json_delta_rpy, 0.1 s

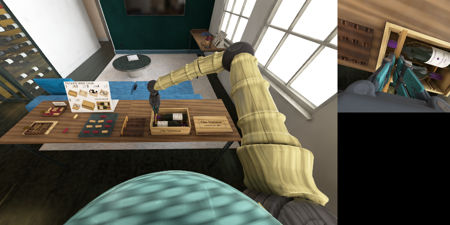R 775 -27 180, 0 0 -100, -17 -99 0, 8. Base. Head -10 47. Camera 129 -16 843, 67 -12 -73, -18 -98 0

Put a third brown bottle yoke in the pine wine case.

{"arm": {"position": {"x": 0.0, "y": -0.7, "z": -0.3}, "grip": 0.00}}
